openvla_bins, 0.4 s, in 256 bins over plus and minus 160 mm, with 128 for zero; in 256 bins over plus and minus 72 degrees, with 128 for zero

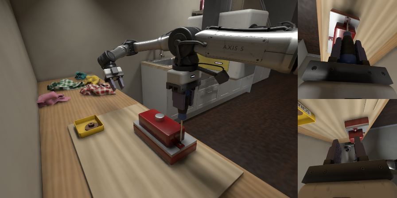R -161 -62 792, 40 89 -21, 82 -25 51, 34. L 104 11 462, 4 92 40, -76 28 -59, 29. Base. Camera 427, -3 -92 -40

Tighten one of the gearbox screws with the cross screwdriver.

128 128 128 128 128 128 91 128 128 128 131 210 163 1 128 128 128
